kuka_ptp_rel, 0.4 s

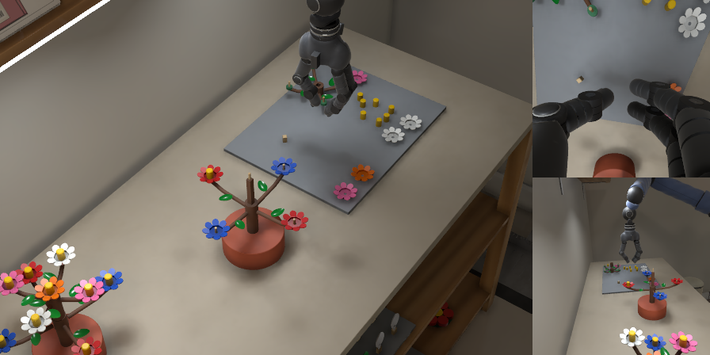R joints 124 37 -128 107 -67 22 -17, 753 -245 148, -1 1 -100, -99 14 1, 17, tips 0 -21 177, 15 19 178, -15 19 178. Torso joints 551. Base. Camera 306 1153 1390, 27 -65 -71, -93 -36 -3

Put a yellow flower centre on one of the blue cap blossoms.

PTP_REL {A1 -1.64, A2 8.46, A3 -0.88, A4 3.58, A5 -1.90, A6 -4.86, A7 -4.61}
GRIP(17.3)
